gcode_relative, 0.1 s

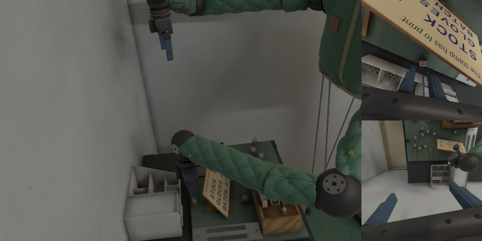R 746 -131 528, 0 0 -100, 0 100 0, 110. L 767 95 80, 0 0 -100, 0 100 0, 25. Camera 903 1076 961, -12 -85 -51, -97 21 -13

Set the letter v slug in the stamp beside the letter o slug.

T2 G91 G1 X0.4 Y1.0 Z0.2
